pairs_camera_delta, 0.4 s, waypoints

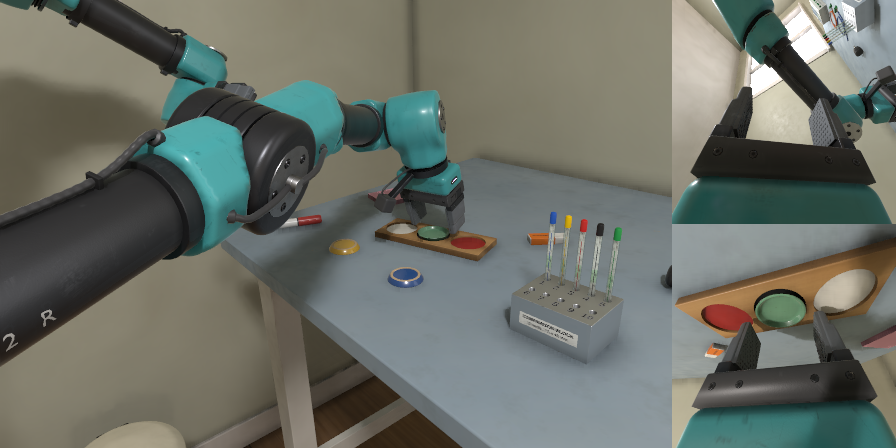R 177 -11 841, 27 79 54, -73 -20 66, 67. L -107 -155 687, 73 19 -65, 54 41 73, 71. Camera 359, -8 -92 -37

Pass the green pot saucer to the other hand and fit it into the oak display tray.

R: position x=-25 y=-46 z=-40 rotation rx=-0.4 ry=-0.2 rz=+0.7 | L: position x=+0 y=+0 z=+0
